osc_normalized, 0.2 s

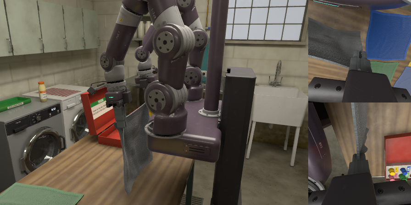R 232 -135 321, -14 -5 -99, 99 0 -14, 3. L 233 149 316, -15 4 -99, -8 100 6, 4. Base. Camera -116 814 623, 31 -91 -29, -94 -33 1

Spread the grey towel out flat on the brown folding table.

[0.121, 0.002, -0.139, 0.012, -0.043, -0.015, 0.99, 0.123, -0.002, -0.138, -0.019, -0.036, 0.016, 1.00, 0.000, 0.000, 0.000]
